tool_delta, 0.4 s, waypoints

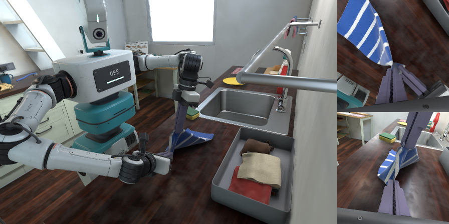R -27 493 620, 38 47 80, 90 0 -43, 3. L 14 400 659, -23 97 -8, 35 1 -94, 3. Base. Camera 1444, -3 44 90, 100 6 0

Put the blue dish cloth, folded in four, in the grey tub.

R652522475490455503497 L546454376474483479502 B500500500
